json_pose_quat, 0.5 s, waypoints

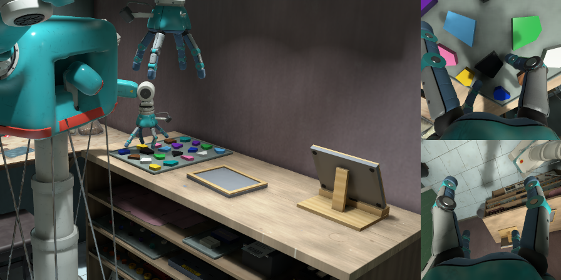R 522 -295 504, 0 0 -100, 0 100 0, 126, tips 0 -73 123, 72 0 123, 0 72 123, -72 0 123. L 36 556 47, 2 4 -100, 88 -48 0, 58, tips 0 39 123, 96 0 109, 0 -32 123, -96 0 108. Base. Camera 984 -1274 676, -33 90 -28, 93 36 5
{"right": {"position": [0.522, -0.295, 0.504], "rotation": [0.001, 0.000, -1.000, 0.000], "gripper": 0.126, "thumb": [0.000, -0.073, 0.123], "index": [0.072, 0.000, 0.123], "middle": [0.000, 0.072, 0.123], "ring": [-0.072, 0.000, 0.123]}, "left": {"position": [0.036, 0.556, 0.047], "rotation": [0.013, -0.861, -0.508, -0.017], "gripper": 0.058, "thumb": [0.000, 0.039, 0.123], "index": [0.096, 0.000, 0.109], "middle": [0.000, -0.032, 0.123], "ring": [-0.096, 0.000, 0.108]}, "base": [0.000, 0.000, 0.000]}

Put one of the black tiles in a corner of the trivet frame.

{"right": {"position": [0.522, -0.294, 0.504]}, "left": {"position": [0.037, 0.557, 0.020], "gripper": 0.044, "thumb": [0.000, 0.030, 0.123], "index": [0.096, 0.000, 0.108], "middle": [0.000, -0.026, 0.123]}, "base": [0.000, 0.000, -0.001]}
